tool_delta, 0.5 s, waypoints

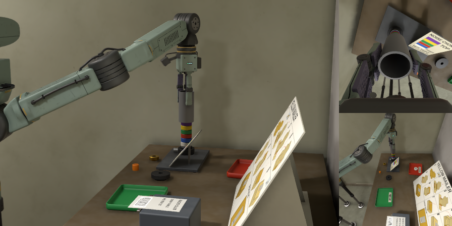R 56 291 1737, 0 100 0, 22 0 -97, 49. Base. Camera 1313, 0 19 98, 100 0 0

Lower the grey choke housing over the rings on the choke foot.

R500499561500500500494
